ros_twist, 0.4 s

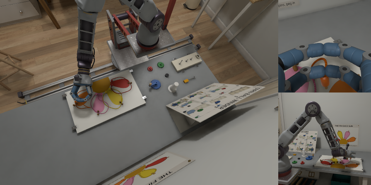R 618 -570 110, 83 -44 -35, -47 -88 0, 0, tips 18 -6 132, 18 4 132, -18 7 131, -18 -6 131. Base. Camera 891 -418 790, -27 22 -94, 42 90 9

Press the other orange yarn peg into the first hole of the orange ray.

twist: {linear: {x: -0.088, y: 0.092, z: -0.049}, angular: {x: -0.05, y: -0.08, z: -0.01}}
gripper: {position: 0.000}
thumb: {thumb_x: 0.000, thumb_y: 0.000, thumb_z: 0.000}
index: {index_x: 0.000, index_y: 0.000, index_z: 0.000}
middle: {middle_x: 0.000, middle_y: 0.000, middle_z: 0.000}
ring: {ring_x: 0.000, ring_y: 0.000, ring_z: 0.000}
cmd_vel: {linear: {x: 0.000, y: 0.000}, angular: {z: 0.000}}
